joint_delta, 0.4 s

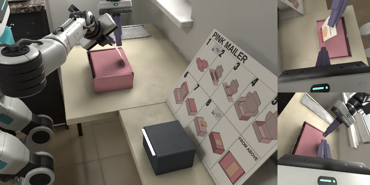R joints 92 56 -95 122 78 -33 -32, 490 -45 165, 42 69 -59, 82 -1 57, 0. L joints 81 25 -71 78 94 -84 -40, 536 38 113, -1 -40 -91, -100 2 0, 0. Torso joints 267. Base. Camera 337 -970 607, 22 78 -59, 96 -27 1

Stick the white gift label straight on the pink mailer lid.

R475512495523447512531501 L499500500500500500500500 B500500500
